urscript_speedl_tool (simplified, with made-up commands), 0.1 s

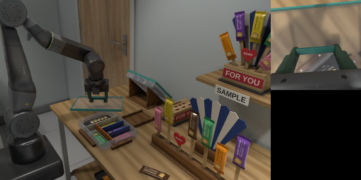R -179 536 1076, -2 95 32, 100 1 1, 67. Base. Camera 628, 0 41 91, 100 -1 0

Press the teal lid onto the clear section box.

speedl(in_tool([-0.201, 0.115, -0.067, -0.55, 0.04, 1.31]), a=5)
rq_move(122)
set_base([0.000, 0.000, 0.00])
